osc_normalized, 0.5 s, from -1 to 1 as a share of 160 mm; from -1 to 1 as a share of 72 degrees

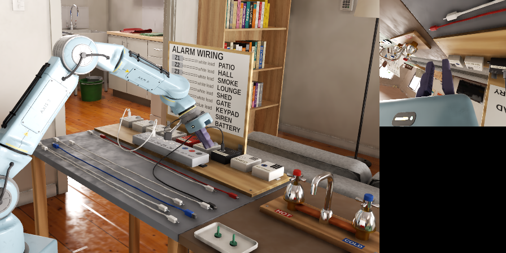R 483 -447 922, -4 -58 -81, 67 58 -45, 17. Base. Camera -759 -726 1344, 93 25 -28, 27 -96 4

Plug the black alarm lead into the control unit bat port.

[-0.341, -0.118, -0.073, 0.008, -0.221, -0.493, 0.53, 0.000, 0.000, 0.000]
